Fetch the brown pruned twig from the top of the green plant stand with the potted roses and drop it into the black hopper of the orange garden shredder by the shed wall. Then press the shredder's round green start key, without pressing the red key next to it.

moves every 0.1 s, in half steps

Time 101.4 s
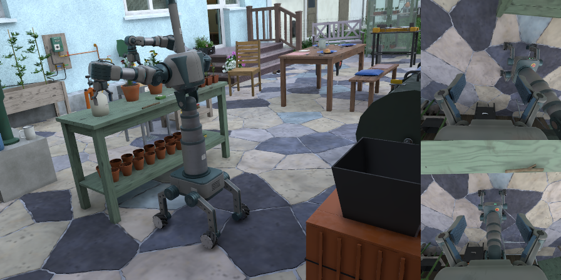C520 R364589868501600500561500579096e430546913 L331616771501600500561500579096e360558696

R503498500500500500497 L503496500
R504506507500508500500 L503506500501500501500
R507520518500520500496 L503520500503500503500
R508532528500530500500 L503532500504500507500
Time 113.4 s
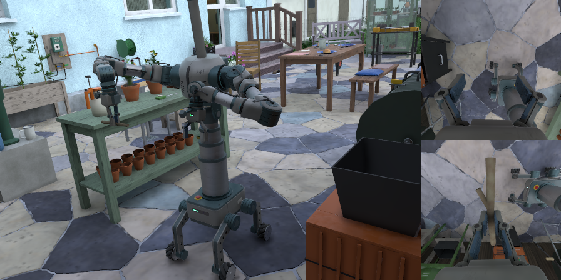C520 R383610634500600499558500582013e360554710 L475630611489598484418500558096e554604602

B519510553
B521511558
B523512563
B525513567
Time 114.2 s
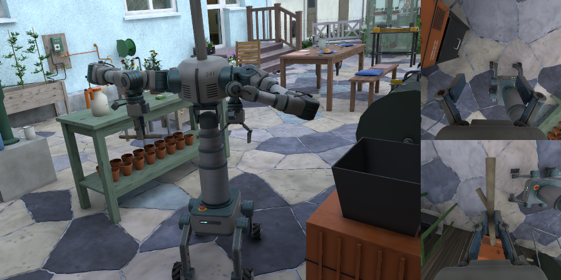C520 R426610577501600500521500598013e375554639 L519630591496598481402500522096e596604614

B530516583
B530517584
B530517584
B531517584
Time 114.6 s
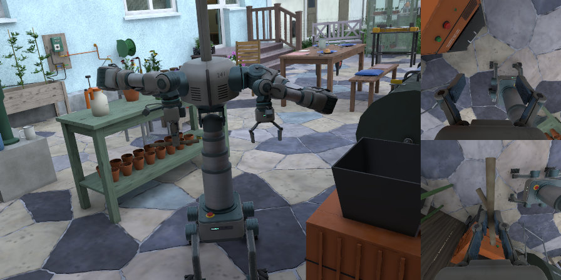C520 R464610551501600500496500600013e399554598 L550630589501598480400500496096e619604630

B530517584
B530517583
B529516581
B528515578
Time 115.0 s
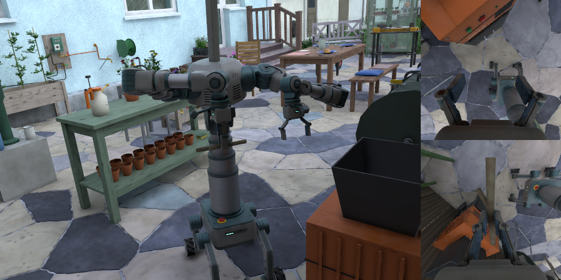C520 R507610536500600500471500596013e432554565 L581630594506598481404500472096e637604650

B527515575
B526514571
B525513567
B523512563
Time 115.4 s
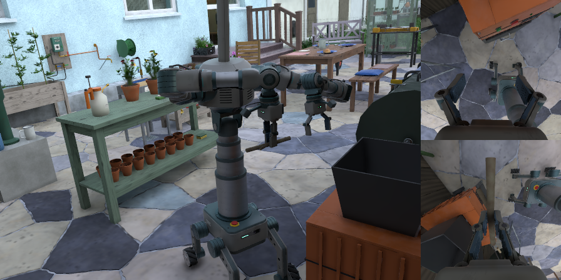C520 R546610532500600500451500587013e466554544 L606631604510598483413500452096e648604671

B521512558
B519510552
B517509546
B514507540
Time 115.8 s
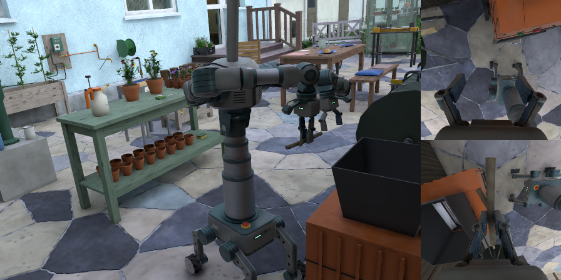C520 R575610534500600500438500578013e494554534 L622631615512598484421500438096e653604688

B512506534
B510505527
B507504519
B504502512
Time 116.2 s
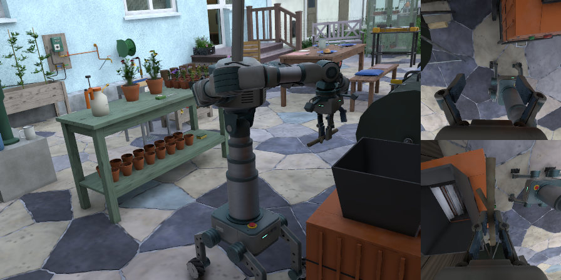C520 R590610537500600500432500573013e509554530 L630631622513598486427500432096e655604697

hold
hold
hold
hold
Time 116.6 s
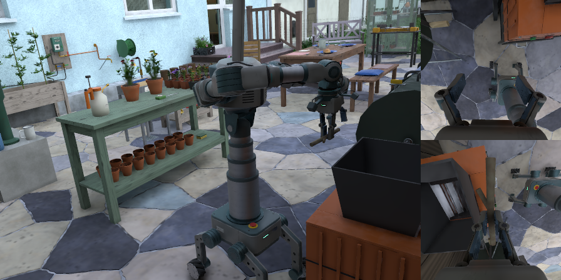C520 R591609538501600500431500572013e510554530 L630630623514598486428500431096e655604698

hold
hold
R530498490492496491500 L490514487497498497460e501504493
R562500478483494483500 L482532473493496493460e500504480
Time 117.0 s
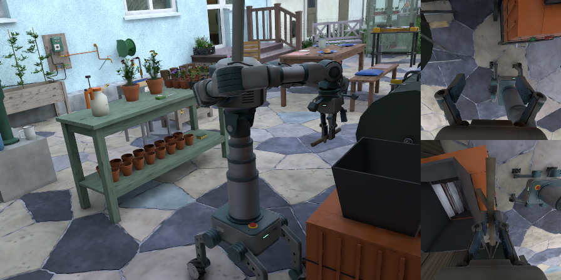C520 R593610537503600498430504571013e512554530 L630632622515598485428500431096e655604698

R584504468478492477500 L478544466492496491460e497518475
R592504466476492473500 L476550462490494490460e492532466
R595510466476490473500 L475554460490494490460
R595516463476490473500 L474552459489494489460
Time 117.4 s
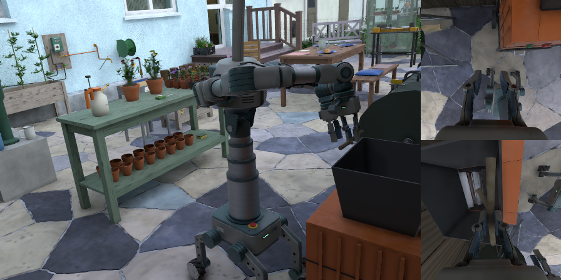C520 R613611530520597483428526565013e522555533 L625643614522595480431501428029e653609691

R589534463479492476500 L474554459489494489471
R580550461483494480500 L474554459489494489500
R563568464489496489500 L472554457489494489500
R546576469 L472552457489496489500
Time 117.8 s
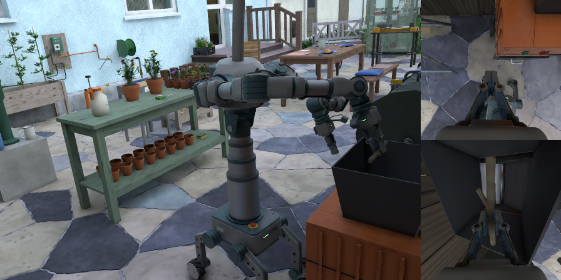C520 R630622522532591474430542558013e532564537 L620655605531591474434501425000e648619683

R531572475497500497500 L471552459487496487500
R521556479497500497532 L469552460486496486500
R509530489 L468550461483498483500
R499504499 L469546463483498480500e469534469
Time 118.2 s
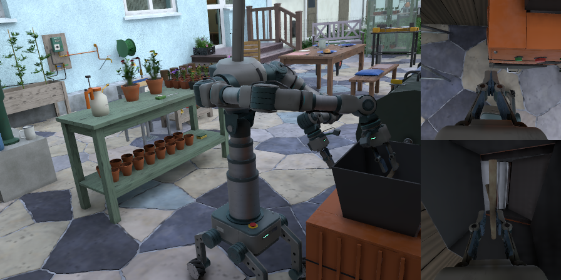C520 R636635517533590472430543557029e538572539 L614667596541585466436500423000e642628675

R489468508 L468544464483500480500e469530466
R479440515 L469542466483500480500
R470420521 L471540467483500480500
R466412525e472448491 L468540467483500480500
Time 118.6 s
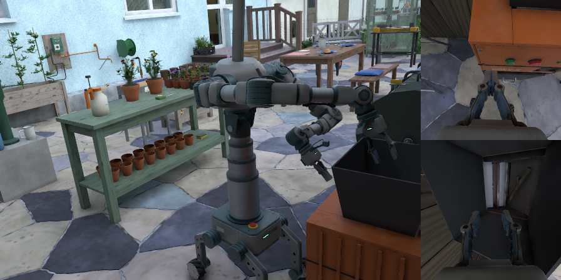C520 R632624520534590472430544557045e534566537 L608677588553573457437500423000e634635668

R459414532e468446493 L468540467483500480500
R450424540 L471542467483500480500
R441440549 L473542467483500480500
R433452554 L476542467485500481500
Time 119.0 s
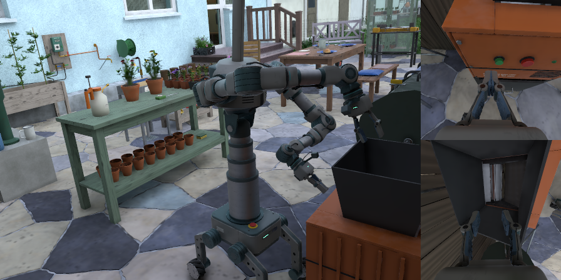C520 R622609528534590472431544557045e524554535 L602687580563558449437500423000e624642662

R429464559 L489540469489500486500e466514474
R427474560 L500536475493500490500e478506480
R430480557 L512528480
R440484550 L516522487
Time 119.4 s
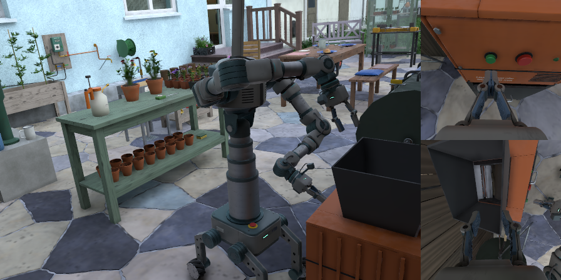C520 R607603540535589472431545557045e512549532 L601695575568550446437501422000e618645658

R463490531 L511510492
L504502499499502501500
R499498504
hold
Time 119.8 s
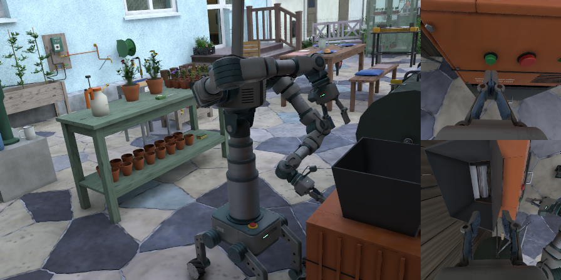C520 R603602544534590472430544557045e509548532 L603697573567550445436500423000e618645658

hold
hold
R501498504
hold
R501496504
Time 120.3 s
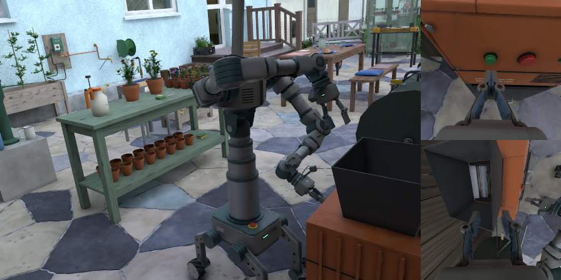C520 R603602544534590472430544557045e510548532 L603697573567550445436500423000e619645658

hold
hold
hold
L503496500
L507496499
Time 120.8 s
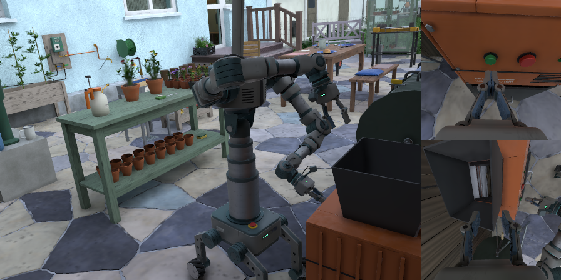C520 R603601544534590472430544557045e510547532 L603697573567550445436500423000e619645658

L510496496
L510496496
L510496496
L509496497
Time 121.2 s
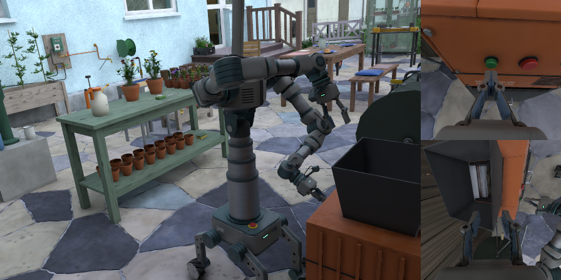C520 R603602544534590472430544557045e510547532 L605697572567550445436500423000e619644658

L509496497
L507496499
L506498497
L506498497
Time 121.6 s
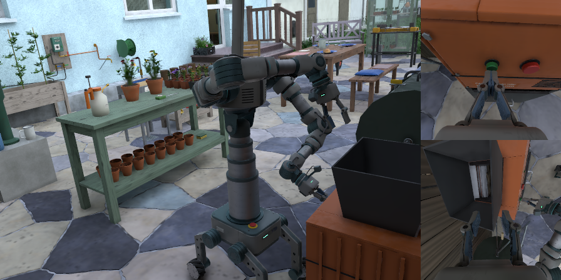C520 R603602544534590472430544557045e510547532 L607697571567550445436500423000e620643658

L504496499
L504496499
L506498497
L507498496
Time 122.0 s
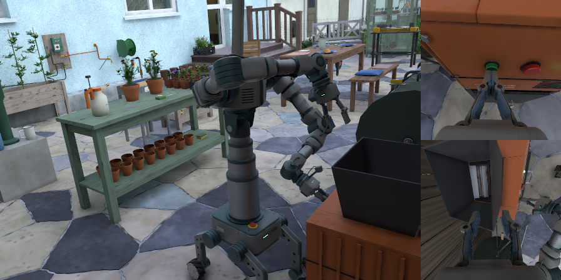C520 R603601544534590472430544557045e510547532 L608697570567550445436500423000e620643658

L507498496
L507498496
L499498501
hold
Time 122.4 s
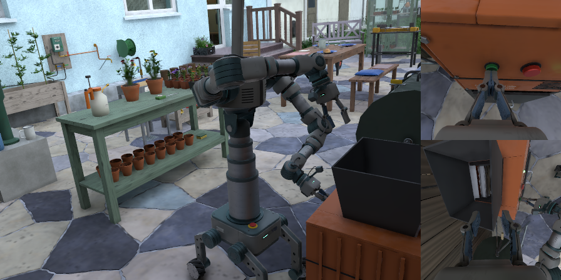C520 R603601544534590472430544557045e510547532 L608697570567550445436500423000e620643658

hold
hold
hold
hold
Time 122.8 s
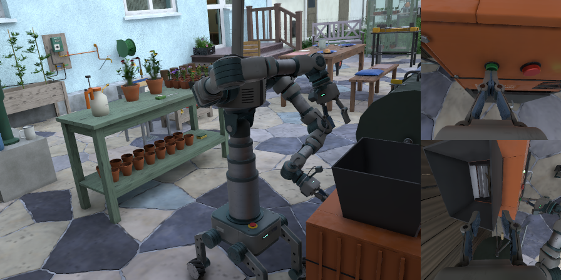C520 R603601544534590472430544557045e510547532 L608697570567550445436500423000e620643658

L479496518
L456496538500500500519
L439486552e486516514
L433474557500498500540e486514511
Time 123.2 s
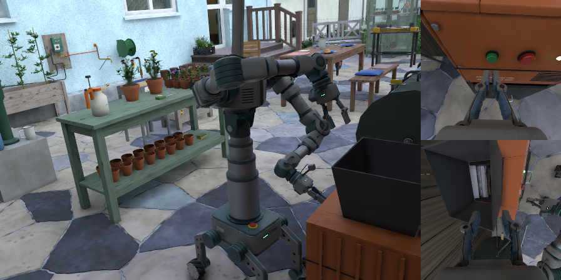C520 R603602544534590472430544557045e510547532 L600696577567550445436500423012e618646660

L436464554500498500538e486514508
L446462545e486512506
L467476527
L489490508
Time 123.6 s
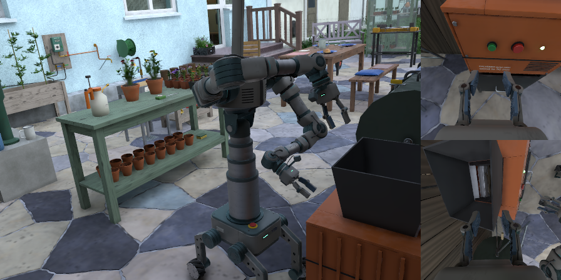C520 R603601544534590472430544557045e510547532 L589689586567550445437500422050e616648662

L499496501
hold
hold
hold
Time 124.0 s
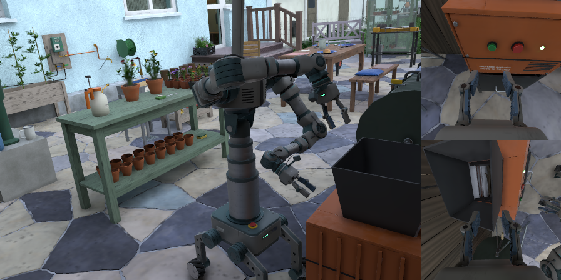C520 R603602544534590472430544557045e510548532 L589689586567550445437500422050e615648662

hold
hold
hold
hold
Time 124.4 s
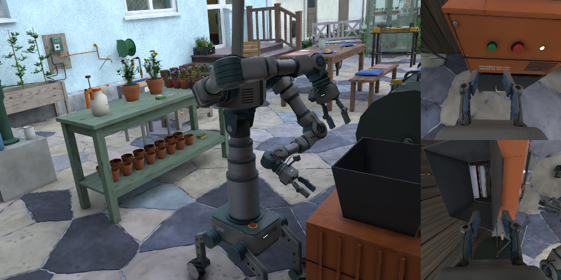C520 R603602544534590472430544557045e510548532 L589689586567550445437500422050e615648662

hold
hold
hold
hold
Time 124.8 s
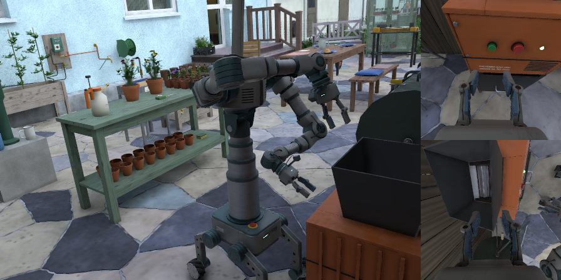C520 R603602544534590472430544557045e510548532 L589689586567550445437500422050e615648662

hold
hold
hold
hold
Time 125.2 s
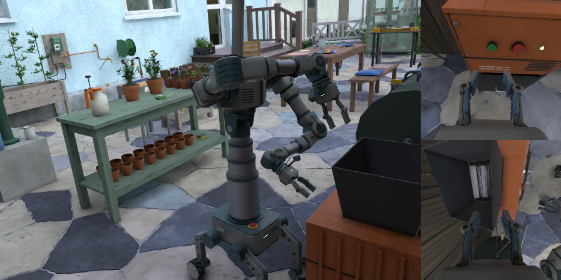C520 R603602544534590472430544557045e510548532 L589689586567550445437500422050e615648662

done
